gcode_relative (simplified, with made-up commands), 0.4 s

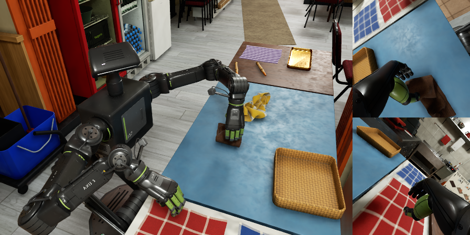R 431 -300 934, 17 3 -99, 97 16 17, 34, tips 15 22 124, 21 71 125, 4 71 125, -12 72 121, -27 74 109. L 456 191 889, -16 43 -89, -29 84 46, 52, tips 15 -14 124, 21 -80 125, 4 -80 125, -12 -81 122, -28 -82 109. Base. Camera 725 -786 1661, -39 72 -58, 89 46 -3

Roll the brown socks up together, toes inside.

T1 G91 G1 X-0.5 Y0.5 Z0.4 A0.0 B0.0 C0.0 S34.1
T2 G91 G1 X2.1 Y-4.4 Z-0.8 A2.6 B0.8 C0.2 S51.8
